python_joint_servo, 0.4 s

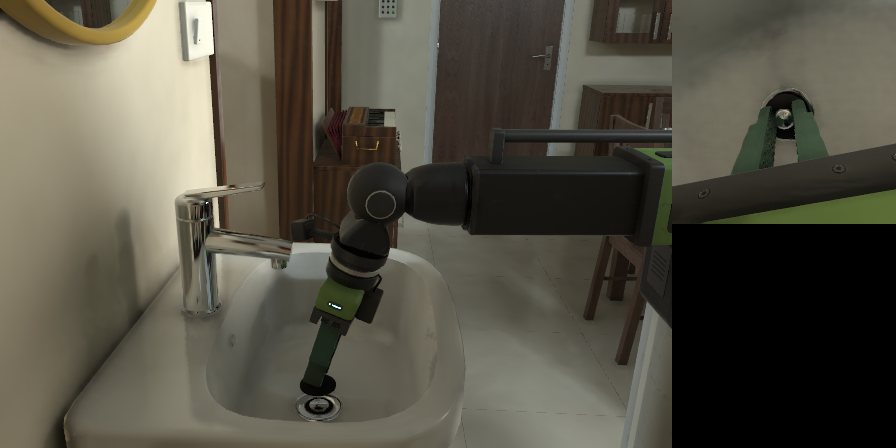R joints 86 164 -4 -74 15, 90 -756 888, -5 -29 -96, -98 18 0, 19. Torso joints 633. Camera 802 -677 1340, -94 -7 -33, -8 100 0
arm.servo_j([1.493, 0.164, -0.077, -1.283, 0.268])
arm.gripper.move(0.019)
torso.move(0.633)

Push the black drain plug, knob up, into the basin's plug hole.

arm.servo_j([1.490, 0.160, -0.082, -1.268, 0.272])
arm.gripper.move(0.000)
torso.move(0.606)
